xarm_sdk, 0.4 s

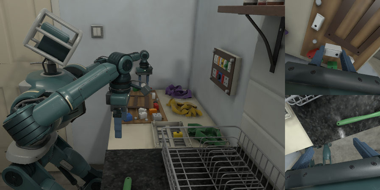R 382 -298 249, 0 0 -100, 0 -100 0, 110. L 408 596 100, -1 1 -100, -93 -36 0, 43. Base. Camera 488 -971 617, -5 93 -36, 100 6 2
right.set_servo_cartesian([381.9, -298.0, 249.1, 180.0, 0.0, 0.0])
right.set_gripper_position(850)
left.set_servo_cartesian([407.7, 595.6, 100.4, 179.9, 0.5, -69.1])
left.set_gripper_position(334)
base.move(0.0, 0.0, 0.0)

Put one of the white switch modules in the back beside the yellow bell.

left.set_servo_cartesian([453.6, 476.2, 101.2, 179.9, 0.3, -72.6])
left.set_gripper_position(257)
base.move(-0.1, 0.1, 0.0)
